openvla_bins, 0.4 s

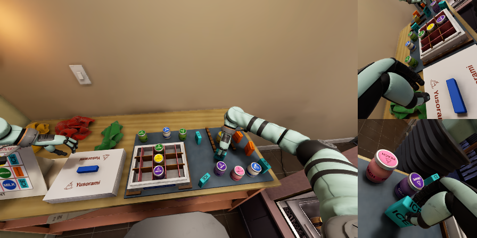R 223 175 625, -1 72 69, -51 59 -62, 15, tips 13 24 104, 17 52 105, 4 53 105. L -456 137 494, 0 72 69, -86 35 -37, 15, tips 13 -25 104, 18 -53 106, 3 -54 105. Base. Camera 646, 1 -72 -69

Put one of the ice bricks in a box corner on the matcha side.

105 93 98 128 146 144 2 128 128 128 128 128 128 128 128 128 128 128 128 128 128 128 48 128 128 128 128 128 128 128 128 128 128 128 128
